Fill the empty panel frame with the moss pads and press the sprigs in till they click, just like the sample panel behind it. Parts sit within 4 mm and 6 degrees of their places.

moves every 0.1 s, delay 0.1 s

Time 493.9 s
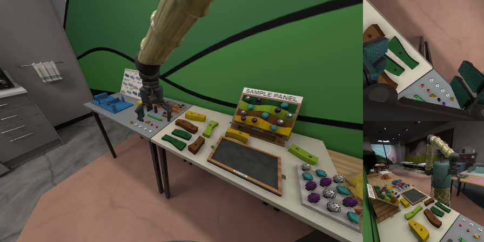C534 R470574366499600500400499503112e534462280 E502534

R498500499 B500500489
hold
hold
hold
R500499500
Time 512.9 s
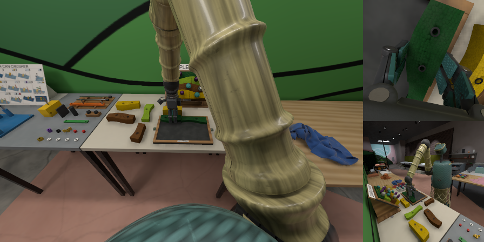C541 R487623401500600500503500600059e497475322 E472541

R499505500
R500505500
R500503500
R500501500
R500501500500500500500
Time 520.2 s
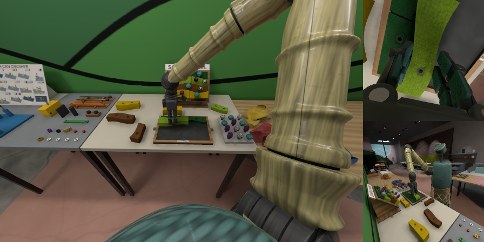C541 R486616388500600500508500400046e567482343 E472541

R500505499
R500505500
R499504500
R499504499
R500504499
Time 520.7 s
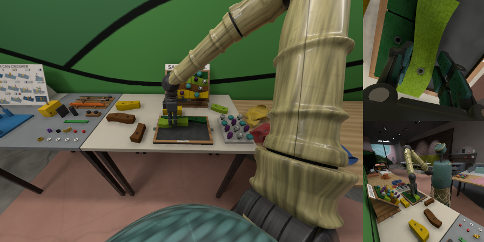C541 R486619388499600499508499400046e566483345 E472541

R500504500
R499504501
R498505501
R499504500
hold
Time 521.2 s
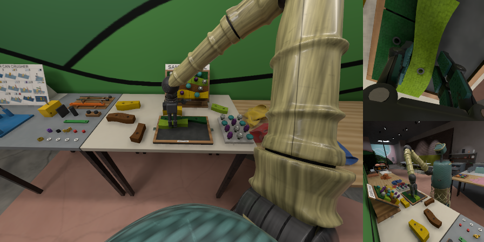C541 R486622388499600499508499400046e565484346 E472541

hold
R499500500500500500523
R499499500
R500498500
R500497500
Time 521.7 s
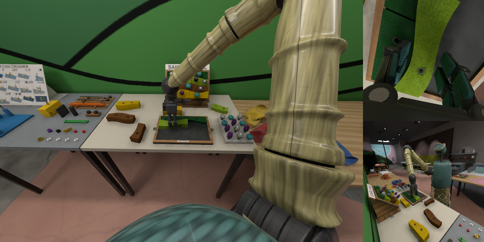C541 R486622388499600500508500400069e565483346 E472541

R500492500
R501484501
R509469504501501499500
R519456510500503499500e531490480
R533455518500505500500e542496480
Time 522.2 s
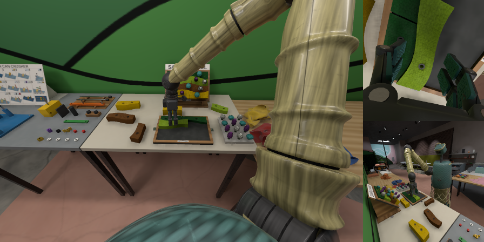C541 R489612390500600500507500400069e573480340 E472541

R545465525500507500500e544500482
R552480528500510500500e539504486
R554491530500513499500e533506490
R555498530500515499500
R555500530500517499500
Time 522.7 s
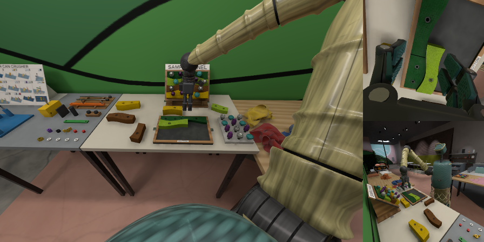C541 R514599404499600500489500401069e594482333 E472541

R555500530500519499500
R555501530500519499500e518507496
R555505531500517499500e519511500
R556513531500515499500e516513504
R556524531500513499500e514517509
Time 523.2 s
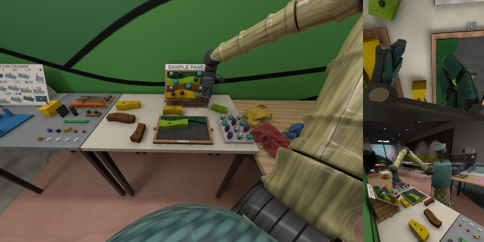C541 R544600420499600500457499410069e604488332 E472541

R553532529501511499500e514521513
R546533525501508499500e512521514
R536527519501506499500e508517512
R521517511
R509507505501501499500
